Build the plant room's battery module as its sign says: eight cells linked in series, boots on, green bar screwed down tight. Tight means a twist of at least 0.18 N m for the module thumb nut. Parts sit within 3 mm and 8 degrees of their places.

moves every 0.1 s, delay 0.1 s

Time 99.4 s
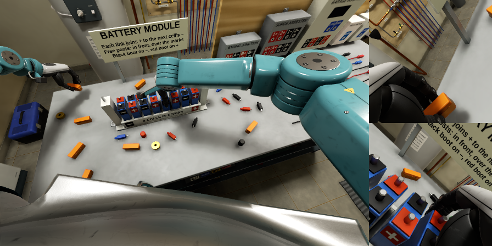C559 R481609348499600500473500596061t515508625i524584626m507584625e557546301 L378615369500600500475500403013t515466624i524437625m506438625e375541279

R500480500t501493500e503503500 L548460481499491500500
R500471500t500496500i500504500m499504500e503499500 L550460480499491499500
R502466500t500503500i500498500m499496500 L551462480500491499500
R506463498t500510500i500491500m500489500 L554468478500490500500
R513465495500498500500t500511500i500489500m500488500 L557475477500489500500
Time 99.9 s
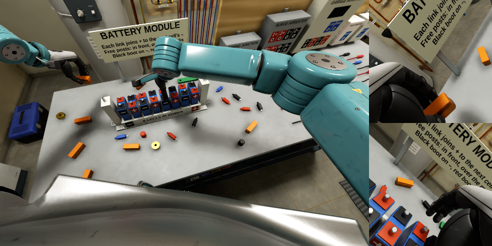C559 R481598348499600500473499596073t515502625i524591626m506590626e558547301 L403595358500600500490500400013t515466624i524438625m506438625e370535269

R529480489500495500500t500511500i500489500m500488500 L560484477499489500500
R546497484500493500500t500510500i500489500m500490500e553498495 L561493476499489499500e513495529
R556512480500492500500t500510500i500495500m500495500e562505489 L562502475499489499500e519495537
R559519478499492500500t500502500i500494500m500496500e564509482 L560508476500489500500e526497544
R560523477499491499500t500503500e563510475 L556511477500490500500e533500547
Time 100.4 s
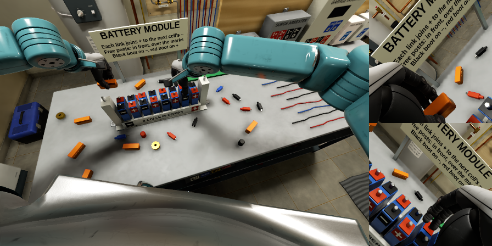C559 R499590342499600501464498593041t516518625i524575626m506574626e579543299 L434588346500600500510500401013t515466624i524438625m506438625e376533281

R560522478499491499500t500501499m500498499e561508468 L551510479499491500500
R560522478499491500500t500510498i499495499m500495498e557506463 L538507484499493500500
R559522478499491500500t500501500i500499500m500499500e554504458 L525505490500495499500
R558522478499491499500t499500501m500501501e549502454 L512502495500497499500
R559522478500491499500t499497501i500502500e544498450
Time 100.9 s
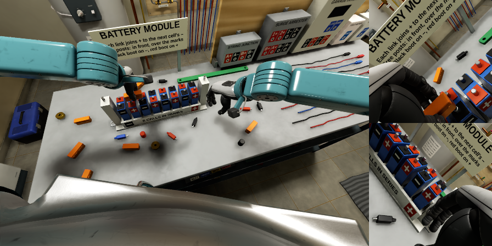C559 R533603328499600500448499585031t516524624i524570625m506570625e611547281 L458593336500600500525500403013t515466624i524438625m506438625e392533300

R559522478500491500500t500499500e538494449 Lt503468485m500518491
R559522479499492500500
R558521481499492499500
R554520486500492499500
R538515501500493500500
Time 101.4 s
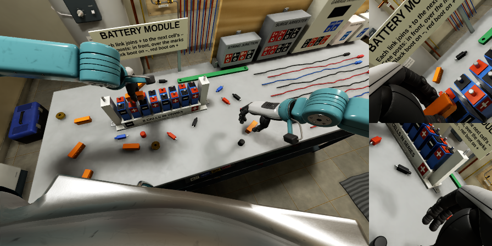C559 R564615318500600500435500576034t515522624i524571625m506572626e630545255 L458593336500600499525499403013t515466624i525438625m509438625e393533301

R521510515500496500500
R506506521500498499500
R499502519500499499500
R498500511
R500500504
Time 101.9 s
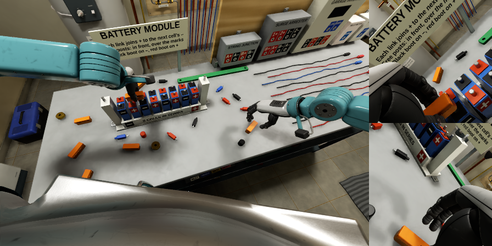C559 R572618325500600500431500572035t515522624i524571625m506572626e630545254 L458593336500600499525499403013t515467624i525439625m509438625e393533301

hold
hold
R499507500500498500500 Lt504469486i497514495m496517492
R499514500500497500500t500503500i500498500m500497500 Lt504471488i497513495m496516492
R500518500t500505500i500495500m500494500 Lt503473489i497512496m496515493
R500518500500499500500 Lt503474490
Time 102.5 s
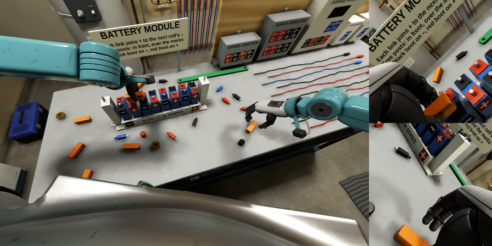C559 R572621325500600500429500571034t515522624i524571625m506571626e629546256 L458593336500600499525499403013t515467624i524438625m507438625e393533301

R500516500t500504500i500495500m500494500 Lt503475490i498511496m499514493
R500512500t500504500i500495500m500494500 Lt503476491
R500507500t500504500i500495500m500494500 Lm500513494
Rt500504500i500495500m500494500 L500500500
Rt500499500i500495500m500500499 L499504501t502476491m499512494
